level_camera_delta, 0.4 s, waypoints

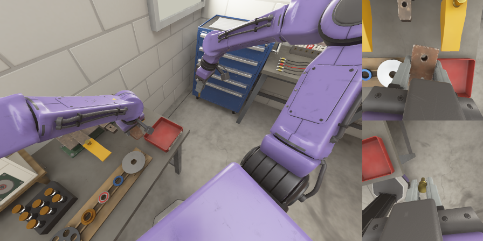R 92 416 519, -14 98 10, 59 0 81, 18. L -217 492 333, -26 94 22, 67 1 74, 46. Base. Camera 1431, 0 79 61, 100 0 0

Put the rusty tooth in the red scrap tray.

R500500500500500500482 L580510536501555500490 B500500500
